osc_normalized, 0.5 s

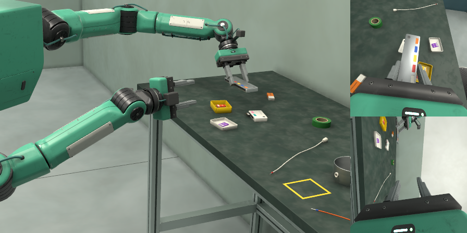R 632 230 1052, 30 95 -2, -21 8 98, 46. L 543 715 950, 56 -38 -73, -60 -80 -4, 46. Camera 1418 -1087 1553, -50 79 -35, 84 54 3

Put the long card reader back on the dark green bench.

[0.000, 0.000, 0.000, 0.000, 0.000, 0.000, 0.17, -0.303, 0.495, -0.200, -0.031, 0.096, 0.516, 0.35]
